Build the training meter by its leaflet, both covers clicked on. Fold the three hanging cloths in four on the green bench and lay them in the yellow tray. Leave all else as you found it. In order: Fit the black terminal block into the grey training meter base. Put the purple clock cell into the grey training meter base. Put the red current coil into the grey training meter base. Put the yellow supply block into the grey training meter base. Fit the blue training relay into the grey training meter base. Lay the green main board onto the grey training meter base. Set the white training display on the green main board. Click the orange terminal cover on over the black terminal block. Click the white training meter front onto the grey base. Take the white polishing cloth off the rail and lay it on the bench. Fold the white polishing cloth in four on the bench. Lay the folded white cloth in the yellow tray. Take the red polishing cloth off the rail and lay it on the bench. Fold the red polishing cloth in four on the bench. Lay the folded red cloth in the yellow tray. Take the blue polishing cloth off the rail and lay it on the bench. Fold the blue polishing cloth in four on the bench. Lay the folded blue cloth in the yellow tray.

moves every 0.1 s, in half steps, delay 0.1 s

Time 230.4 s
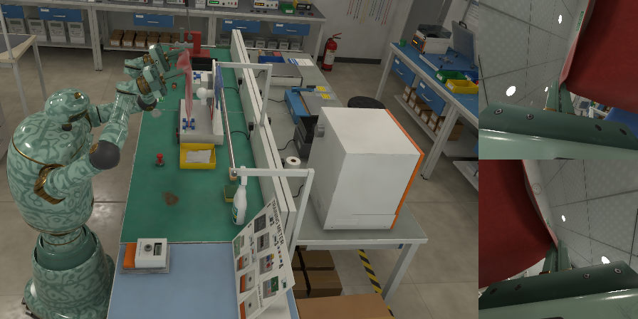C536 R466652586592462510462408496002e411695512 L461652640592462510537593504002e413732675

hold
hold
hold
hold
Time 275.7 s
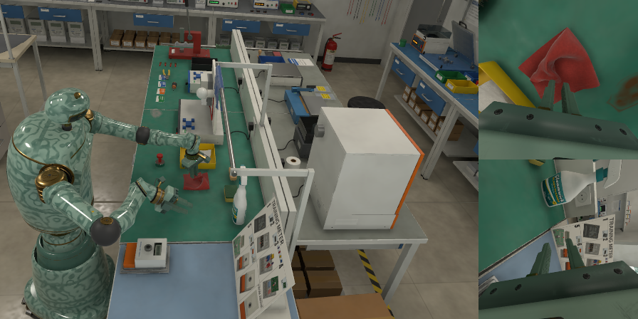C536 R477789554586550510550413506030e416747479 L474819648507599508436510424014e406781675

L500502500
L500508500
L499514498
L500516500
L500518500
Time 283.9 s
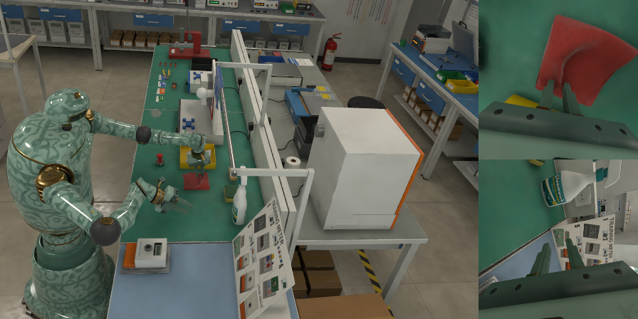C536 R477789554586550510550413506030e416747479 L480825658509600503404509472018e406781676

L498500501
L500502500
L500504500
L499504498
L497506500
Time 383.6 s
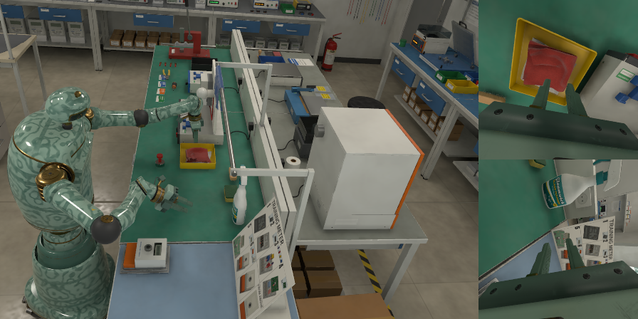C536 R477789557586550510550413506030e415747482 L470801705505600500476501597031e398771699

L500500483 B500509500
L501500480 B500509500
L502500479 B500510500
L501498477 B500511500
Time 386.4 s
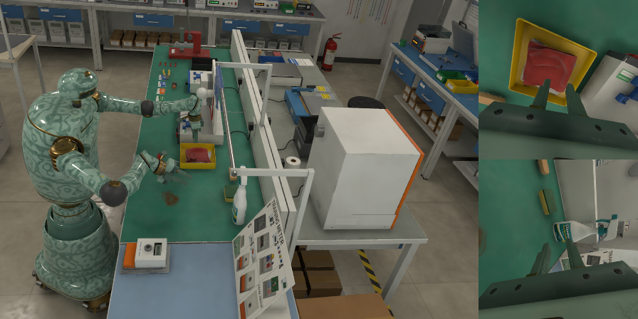C536 R472789601586550510550413506030e411747525 L470802705505600501475501597031e402772728

L502498472 B501514500
L501500474 B501514500
L501500474e506504481 B500513500
L501500474 B500512500
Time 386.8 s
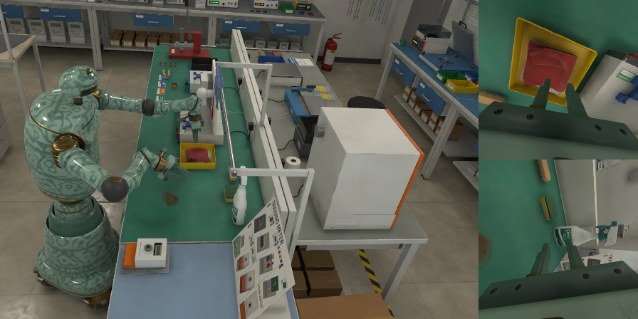C536 R472789606586550510550413506030e410747531 L470802705505600501475501597031e403772731

L501498477 B500511500
L502498479 B500511500
L502500482 B500510500
L501498484 B500508500
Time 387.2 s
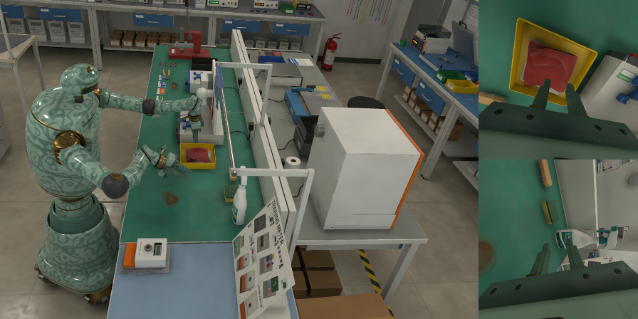C536 R471789611586550510550413506030e409747535 L470802705505600501476501597031e404772732

L501498484 B500507500
L500498486 B500507500
L499500488 B500506500
L500500493 B500505500
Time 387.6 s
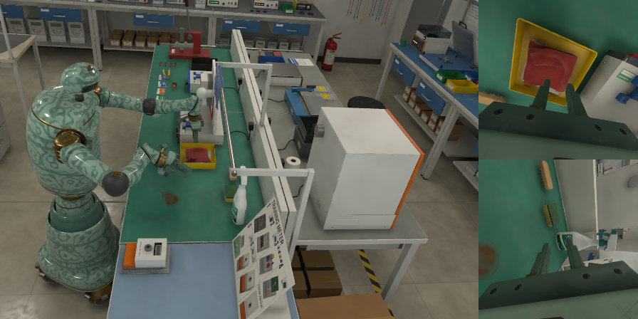C536 R471789614586550510550413506030e409747539 L470801705505600501476501597031e405771733

L500498493 B500503500
B500502500
hold
L499498498
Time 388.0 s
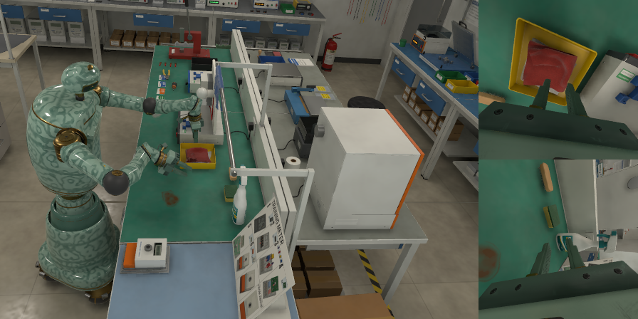C536 R470789615586550510550413506030e409747540 L470801705505600501475501597031e405771734

hold
hold
hold
hold
Le501486512
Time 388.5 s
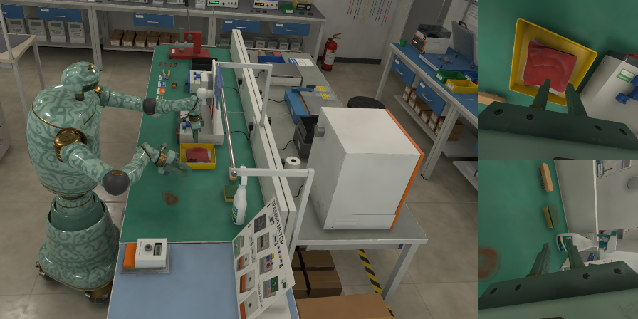C536 R470789615586550510550413506030e409747540 L470801705505600501475501597031e405771734

Le500470524
L498498501e501460529
L497500500e501456529
Le500454524
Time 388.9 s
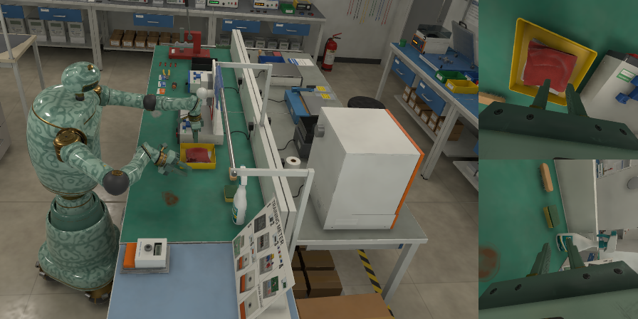C536 R470789615586550510550413506030e409747540 L470801705505600501475500597031e405766738

Le499454520
L498498501498500501500e500454517
Le501468512
hold
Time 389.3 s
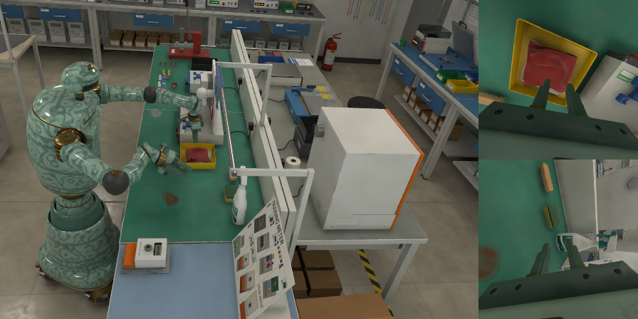C536 R470789615586550510550413506030e409747540 L470801705505600501476501597031e405755742

hold
hold
R500496503 L499496498497494495500
R502496506500500497500 L500492497493486490500
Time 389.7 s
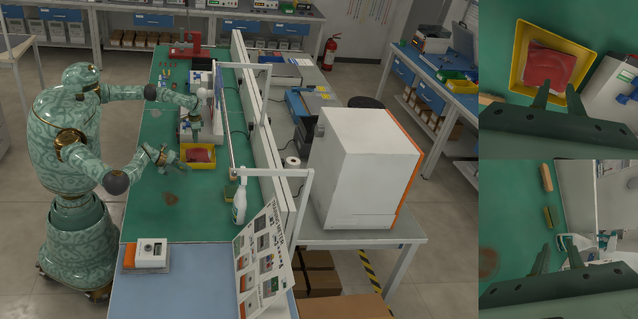C536 R470788615586550510550413506030e409747540 L470801705505600500475501597031e405755743

R503492510 L499488496490480485500
R503490510501500494500 L501484494487474482500
R504488512501500494500 L501484494484472482500
R504490512501500494500 L501484494484472482500
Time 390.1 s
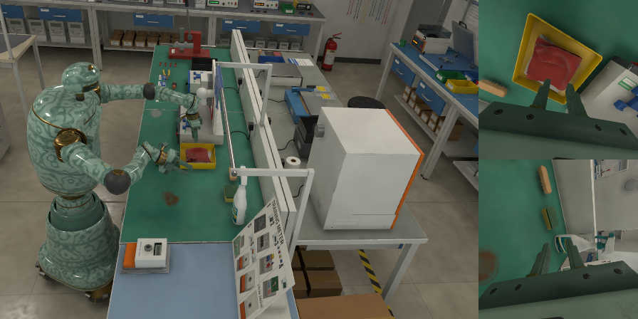C536 R471787617588547510547412505030e410748542 L470799704517598494461512591031e401756750

R504490512501500494500 L501484494484472482500
R504490512501500494500 L501482494486472480500
R504490512499500496500 L501482494486472480500
R504490512499500496500 L502482496484472482500
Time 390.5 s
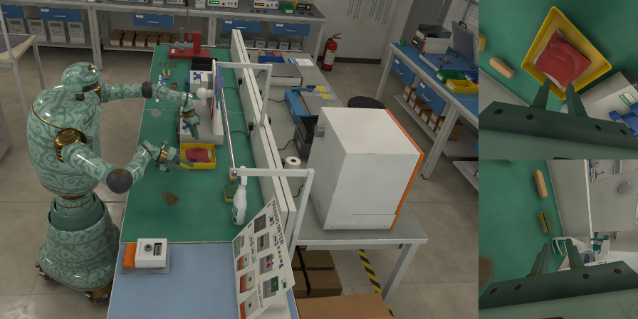C536 R472785620589545510544410505030e412748544 L471796703530595489447526581031e398757754

R504490512501500494500 L502484496484472482500
R504490512501500494500 L502482496486474480500
R504490512501500494500 L502482496486474480500
R504490512501500494500 L503482498484472482500
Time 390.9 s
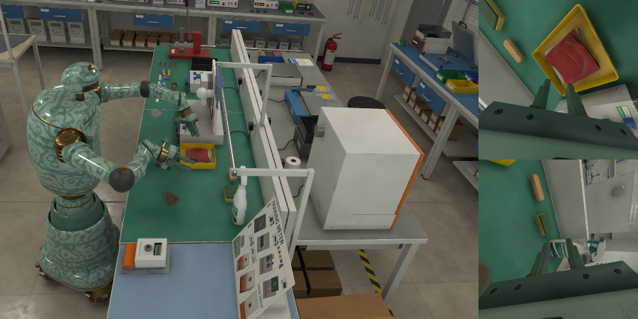C536 R473784622591541510541409505030e413748546 L471792702545588487437542566031e395759759

R505490511 L503482500484472482500
R505490514501500494500 L502480499486472480500
R506486518501500492500 L502480499486472480500
R508484521502500489500 L504480499485474479500
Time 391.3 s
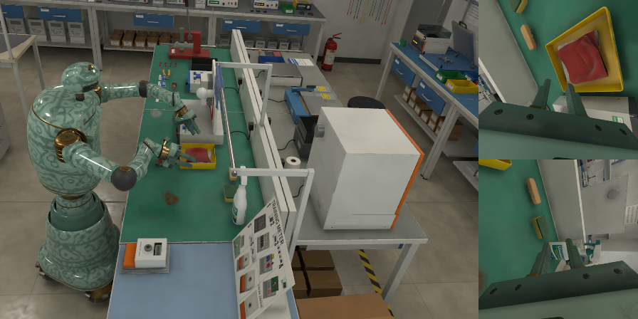C536 R475782625592538510538408504030e415748548 L472788702560580489432557547031e392760762

R509482523501500487500 L504480499487474478500
R509480523501500487500e513498525 L503478500487474478500
R509480523501500487500e513498525 L504478502487474478500
R509480526502500486500e513502525 L505476504487474478500
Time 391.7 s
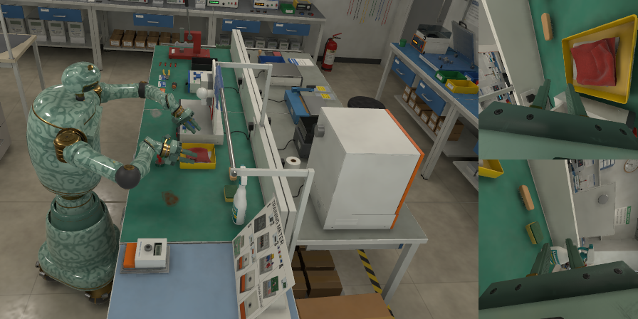C536 R477778630595530510530405503030e417749553 L473784702573568494435571527031e390763763

R509482526502500486500 L504478502487474478500
R509480523502500486500 L504478502485474479500
R509478523500500486500 L505478504485474479500
R508478521501500484500 L505476504487476475500
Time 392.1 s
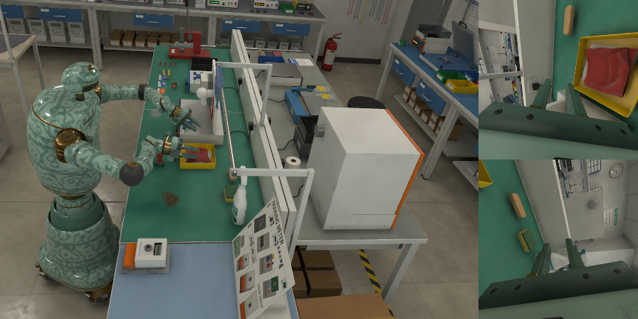C536 R479774635598519511519402502030e420750559 L474779703584554504446584504031e391766761

R507478524503500483500 L506474505492484471500
R509476523502500479500 L508468504498492467500
R509472523503500476500 L508466504503498466500
R508472521503500476500 L508464504503500463500e489506508
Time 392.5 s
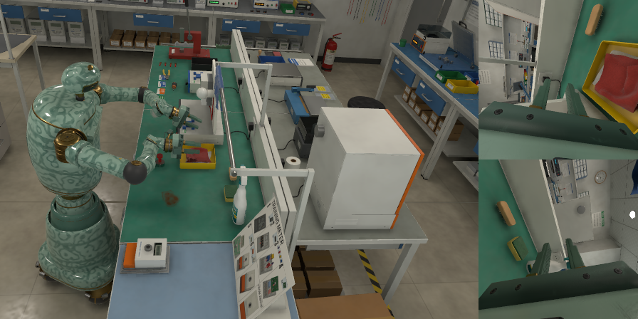C536 R481769640599506511506400501030e422752564 L476773704593535510465594496031e390770761

R507472520503500476500 L508464504505500462500
R507472520503500476500 L508464504505500462500
R508472519503500476500e507500524 L508464504503500463500
R509470520503500476500e507498524 L508462504503502463500
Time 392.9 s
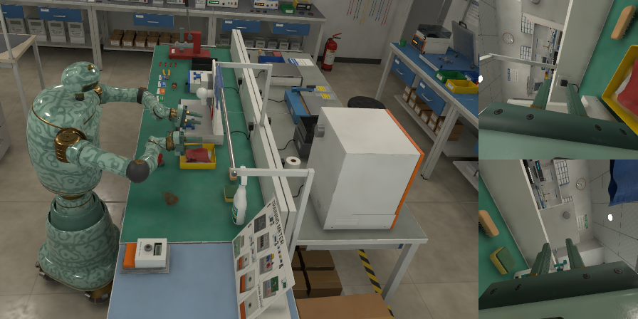C536 R483763645599489511489401499030e424753569 L478766705599509511491600499031e388772762

R507468520503500476500e506500525 L506462505505500462500
R506470518503500476500e506502525 L505462507505500462500
R506470515503500476500 L503464505505500462500
R507468517503500473500 L503464505503500463500
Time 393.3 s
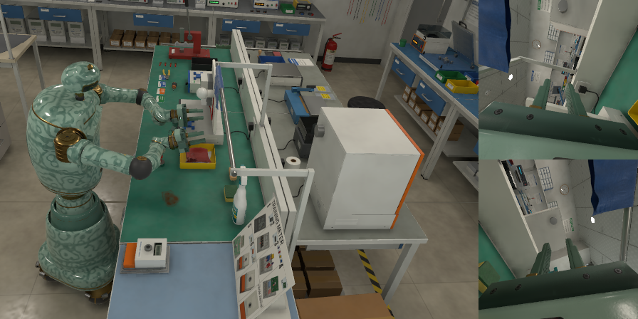C536 R485758648596473510474404497030e425753573 L479759706598486511514599502031e387773762

R506466515504500470500 L505462504503500463500
R503466515502500469500 L503462505505500462500
R502466513504500468500 L502462506505500462500e507502493
R502466513504500468500 L502462506505500462500e510500490
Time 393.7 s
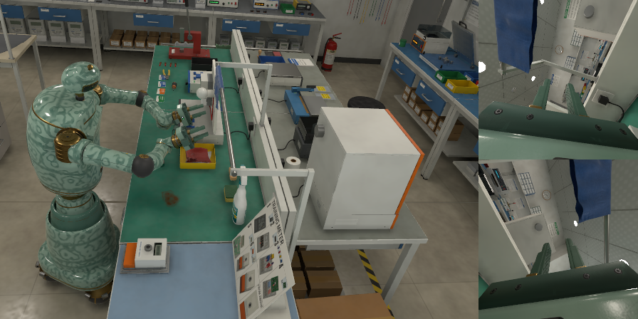C536 R486751652588454509454411495030e426754578 L480752707591460510540592504031e387776760

R500466514503500466500 L502460506504500460500e512500486
R501464512503500466500 L501462504503502463500
R500464510504500468500 L499464506503500463500
R500466510504500468500 L499464506503500463500
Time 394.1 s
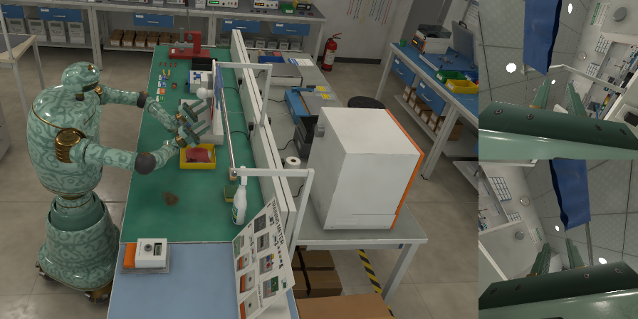C536 R487744655575434508434425493030e426755585 L481744708577437508563577507031e390776758

R500466510504500468500e501502539 L499466506505500462500
R500468510504500468500e499500540 L499466506503500463500
R497472510503500473500 L498472504502500472500
R497482507502500482500 L498482501503500480500
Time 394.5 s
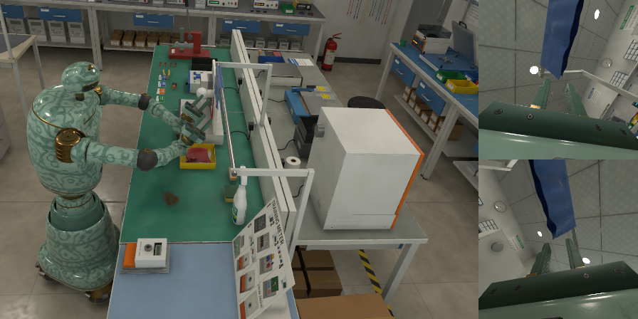C536 R487737657557418506418443491030e426756592 L481737710557418506581558509031e393776752

L498488501502500489500
hold
R499498498500500500500
hold
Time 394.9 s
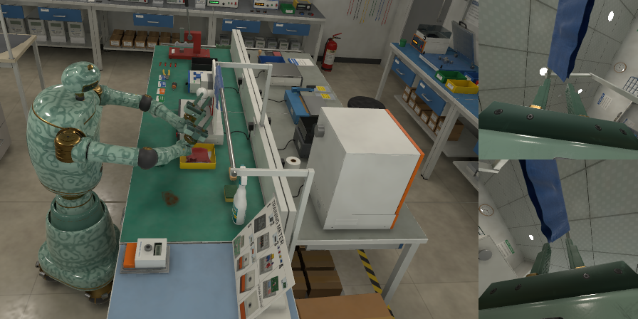C536 R487735658550413505414450491030e426757595 L481735710549413505586550509031e395776750

R500498500
R503496500 L503496500
R508490501 L507490500
R513484501 L512484499
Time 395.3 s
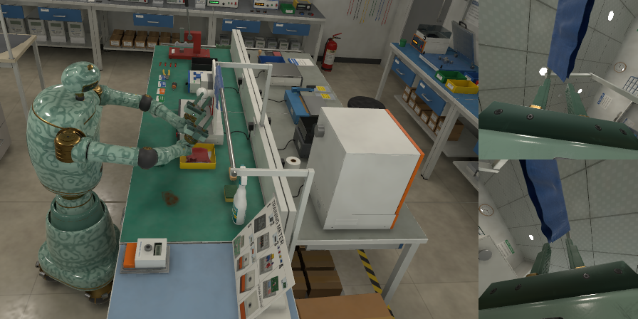C536 R487735658550413505414450491030e426757596 L482734710549413505586550509031e395776750

R516482501 L514484500
R517482503 L516482501
R517482503 L516480501
R517480503 L517480500
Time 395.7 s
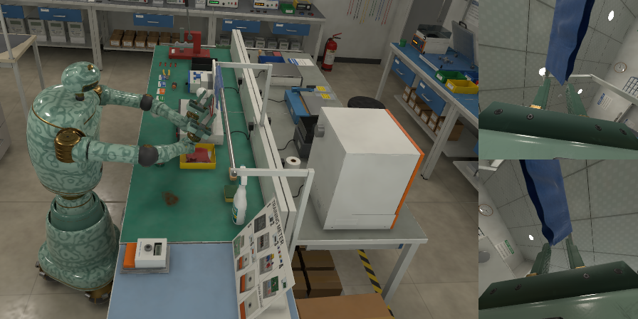C536 R491731658550413505414450491030e426755598 L485731710549413506586550509031e397774748

R516480501 L516482498
R511484502 L512486499
R508490501 L508488501
hold
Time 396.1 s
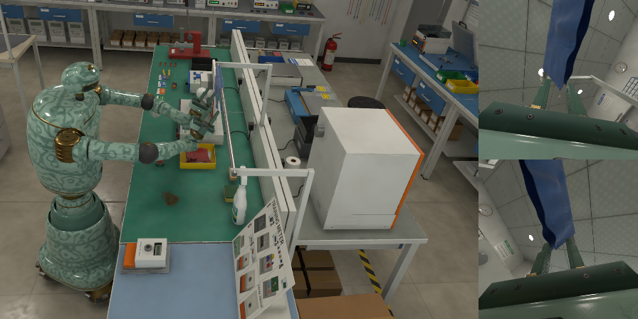C536 R494728659550413505414450491030e426753600 L488728710549413506586550509031e399772746

hold
hold
R500494500 L500494500
R503488500 L503490500
R506482501 L507482500
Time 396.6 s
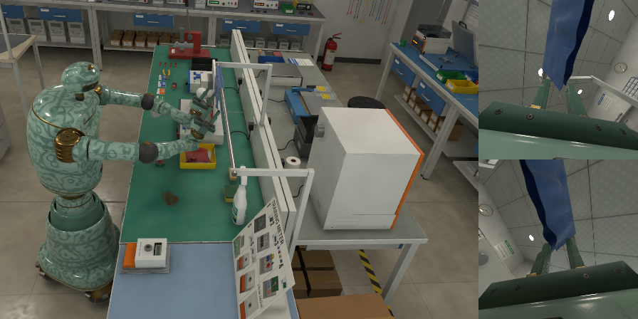C536 R495727659550413505414450491030e426753601 L489727710549413506586550509031e400771746

R506478501 L509480499
R507476500 L507476500
R507478500 L507478500
R508480501 L510480500
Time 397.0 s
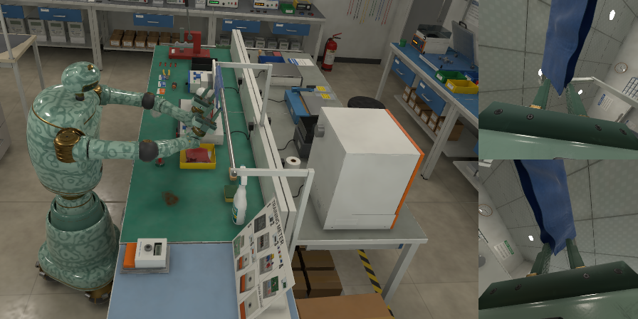C536 R497723659550413505414450491030e426750601 L491723710549413506586550509031e401768745

R511482502 L513482501
R511486502 L511486502
R508492501 L508492501
R503496500500500500497
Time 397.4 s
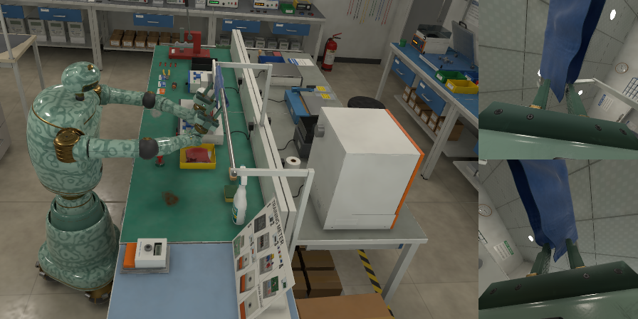C536 R499720659550413505414450491030e426749603 L493720710549413506586550509031e402767743

R500496500500500500496
hold
R497498500500500500503
hold
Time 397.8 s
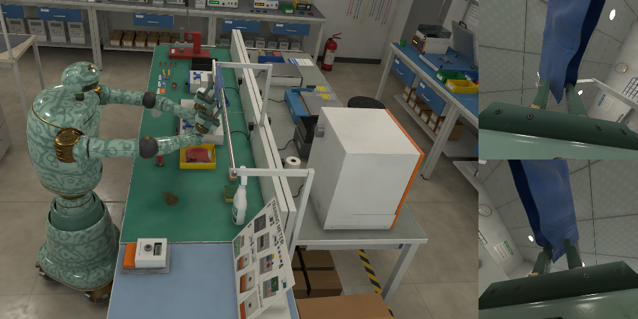C536 R500719659550413505414450491026e426749604 L494720710550413505586550509031e403766743

hold
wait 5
R500498500500500500490 L499498498500500500469
R500498500500500500490
R497498500500500500490
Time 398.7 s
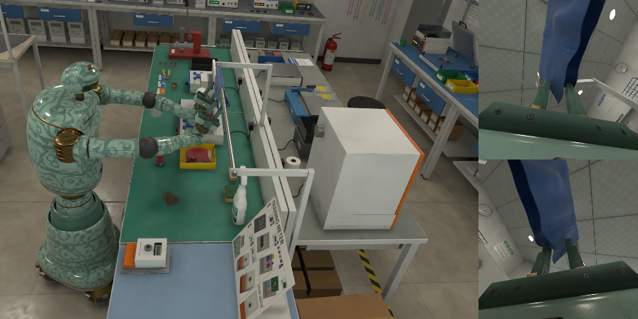C536 R500719659550413505414450491019e426749604 L494720710550413506586550509003e403766743

R497500500500500500490 L498498501
R497498500500500500495
hold
hold
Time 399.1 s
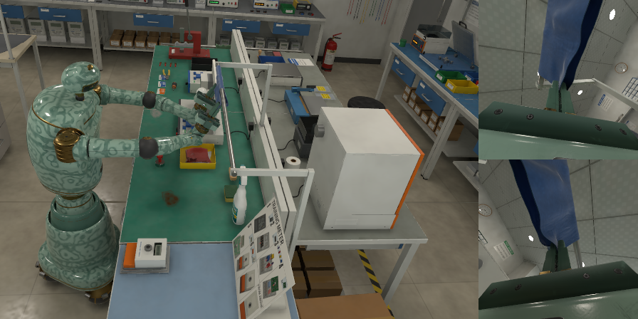C536 R500720659550414505414450491002e426749604 L494720711550413506586550509002e403766743

hold
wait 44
R489488498500500503500e502482489 L489486498500500503500e496490515
R480476497 L479474498499500506500e491484529
R468460493499500506500 L466460497500500507500
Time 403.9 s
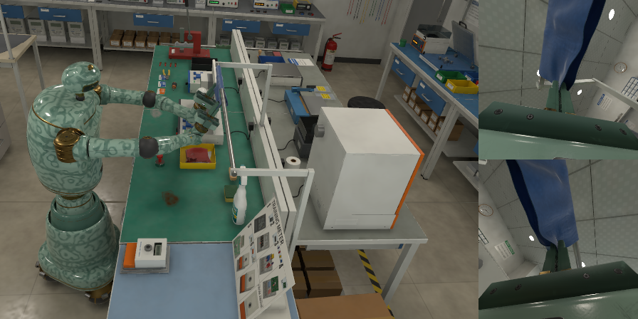C536 R499718659551414506415449491002e426748602 L493718710551414506585551509002e402766744

R461454493500500510500 L462454498500500510500
R458448493498500511500 L460448499500500510500
R457448494498500511500 L459448497500500510500
R459446495498500511500e493454463 L460448496500500510500
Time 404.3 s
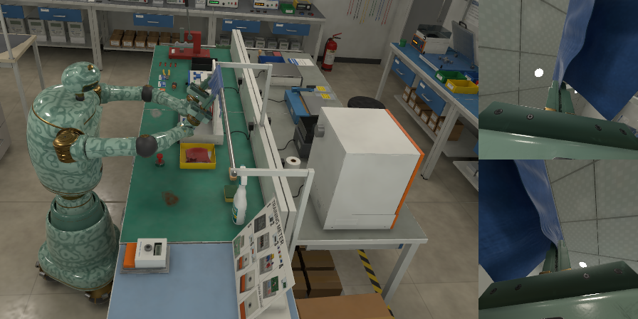C536 R490707658558419506419442491002e426737591 L484707710558419506581558509002e398761754

R462448495498500511500e492452471 L463446497498500511500
R462446495498500511500 L464446498498500514500
R465446495498500514500 L466446497499500516500
R468444496499498516500 L468444496499500516500e489460520
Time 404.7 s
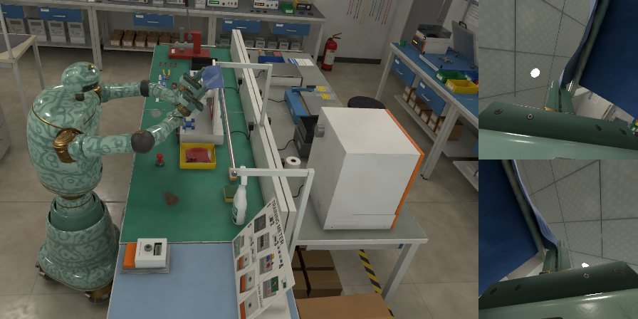C536 R484698657564424507424435492002e425730586 L478698710564424507576565508002e395757758

R468444496499498516500 L469444498497500517500
R468444496499500516500 L469444498498500518500
R468444496499500516500e481454487 L470444496500500517500e495476506
R469444498497500517500 L470444496499500516500e495456503
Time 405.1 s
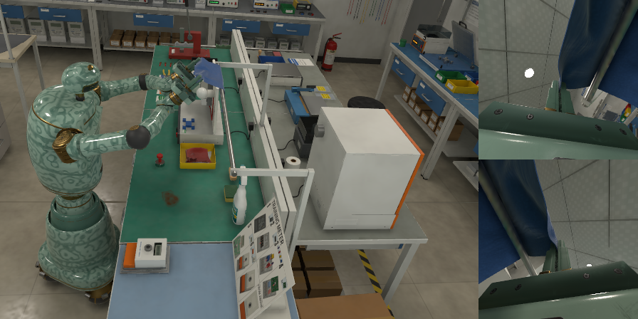C536 R477686656573432508432427493002e422722581 L471686709573432508567574508002e393749761

R469442495497500517500 L469444498497500517500
R469444495499500516500 L469442498497498517500
R468444496499500516500 L470444496497500517500
R469444498497500517500 L470446496498500518500
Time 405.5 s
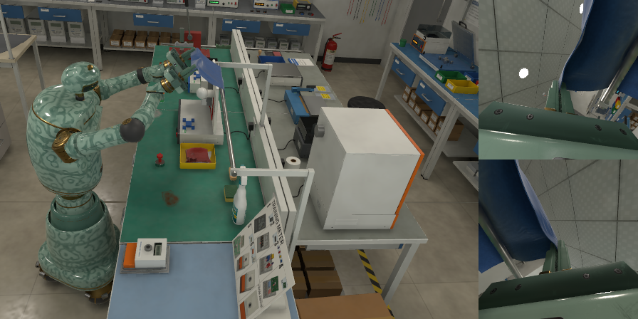C536 R471674655580441509442419493002e418713579 L465674708580441509558581507002e392740762

R468444496497500517500e474456499 L469444498498500518500
R468444496499500516500e473456500 L469444498497500517500
R468444496499500516500 L469444498497500517500
R469446498498500518500 L469444498499500516500
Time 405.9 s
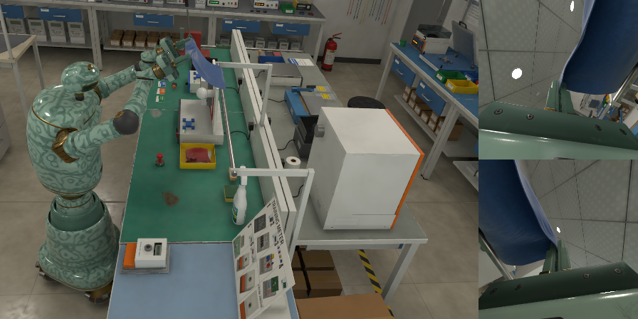C536 R465663654587451510452413495002e413704578 L459663708587452510548588505002e391730761

R469448498497500517500 L470446496499500516500e490446485
R473456497499500513500 L476458497498500514500e487452489
R480468497499500508500 L482470498498500511500e495470489
R492486499 L492484499e498486494
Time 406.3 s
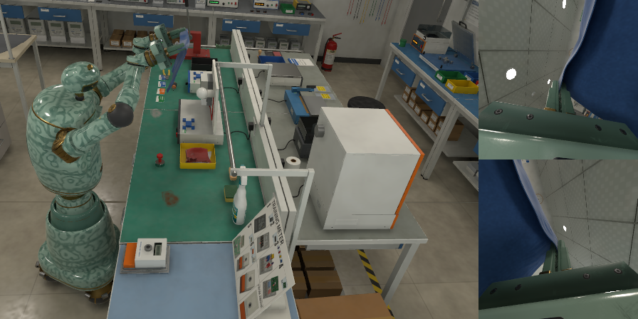C536 R459653654592461510462408496002e408697580 L453653707592461510538592504002e389720758

hold
R499498498
hold
hold
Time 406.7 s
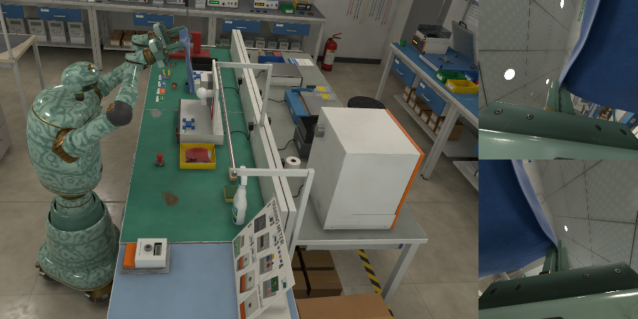C536 R459652654592462510462407496002e407696580 L453652707592463510537593504002e389718757

hold
hold
hold
hold
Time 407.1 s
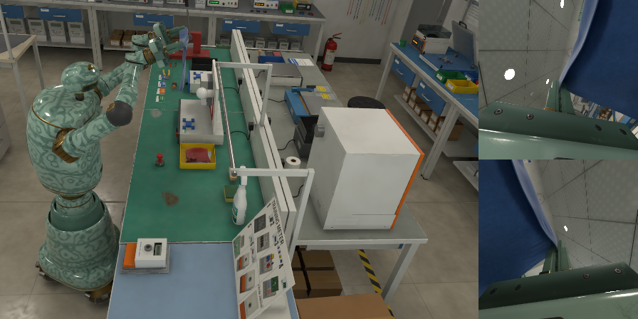C536 R459652654592462510462407496002e407696580 L453652707592463510537593504002e389718757

hold
hold
R498500501501500502500
hold
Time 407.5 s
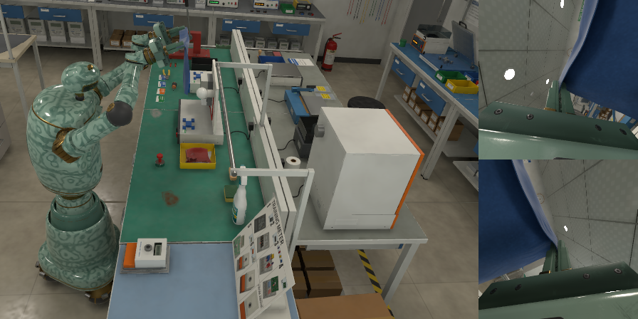C536 R459652654592463510463407496002e407696580 L453652707592463510537593504002e389718757

hold
hold
hold
hold
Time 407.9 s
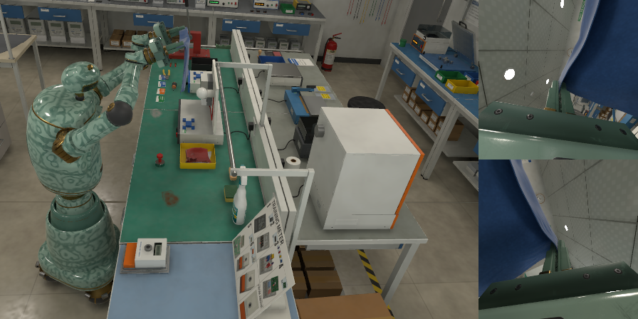C536 R459652654592463510463407496002e407696580 L453652707592463510537593504002e389718757

hold
hold
hold
hold
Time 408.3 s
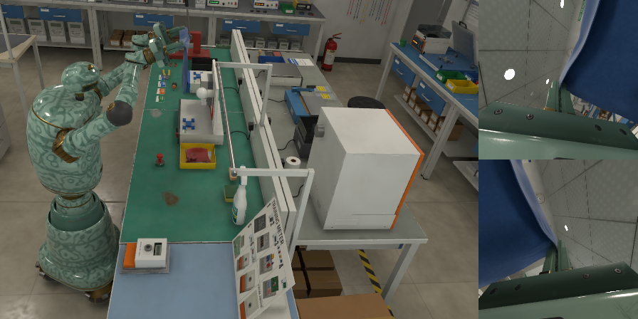C536 R459652654592463510463407496002e407696580 L453652707592463510537593504002e389718757

hold
hold
hold
hold
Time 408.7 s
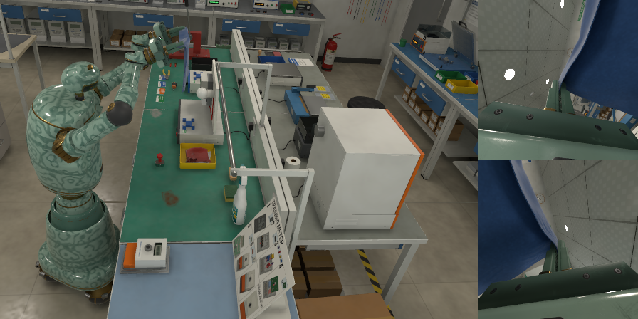C536 R459652654592463510463407496002e407696580 L453652707592463510537593504002e389718757

B500494500
B500484500
B500473500
B500463500
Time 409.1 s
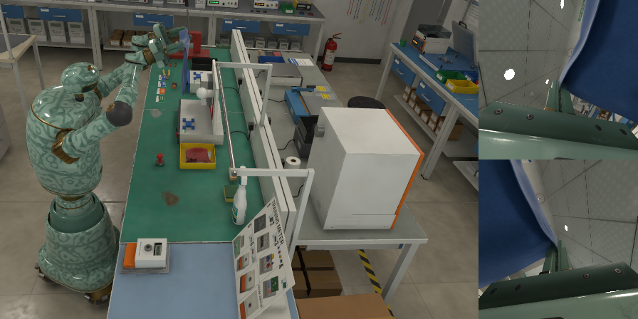C536 R460652649592463510463407496002e408696574 L454652702592463510537593504002e390718751

B500454500
B500447501
B500442501
B500439500
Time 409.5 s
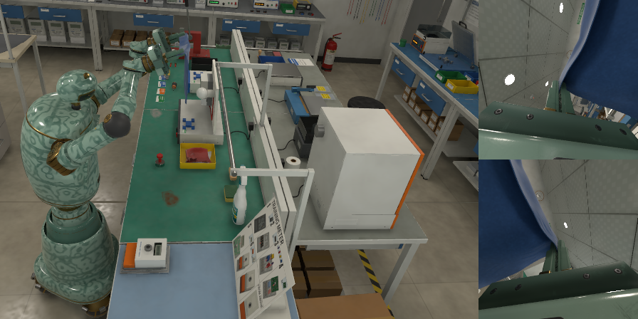C536 R462652630592463510463407496002e409696559 L456652684592463510537593504002e392718736

B500439500
B500441500
B500446500
B500453500
